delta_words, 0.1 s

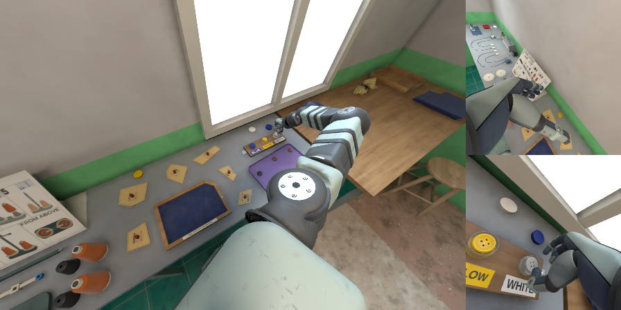R 259 654 643, 0 100 0, -15 0 99, 18, tips 14 17 91, 14 60 92, 6 36 59, -8 34 52. L -399 81 97, 7 56 82, 89 -40 20, 81, tips 13 10 103, 18 -89 104, 3 -89 105, -11 -90 102. Base. Head -50 54. Camera 707, 0 81 59, 100 0 0

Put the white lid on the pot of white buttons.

R up 21 open 8t500495500i499506500m500500503r500500502 L right 0 tipaway 0 B500500500
